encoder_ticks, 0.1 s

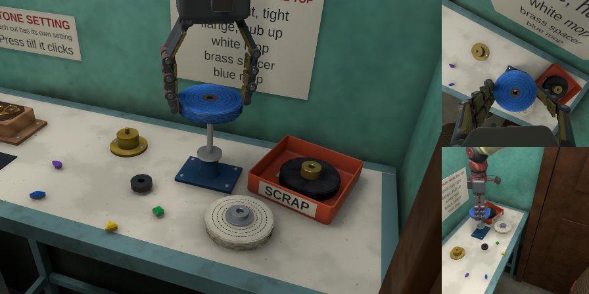R joints -5 33 21 70 1 55 -42, 730 63 150, 1 1 -100, 73 -68 0, 97. Torso joints 263. Camera 292 -268 424, 68 48 -55, 59 -81 3
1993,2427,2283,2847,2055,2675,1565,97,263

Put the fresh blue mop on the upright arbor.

1993,2431,2284,2846,2055,2671,1565,92,263
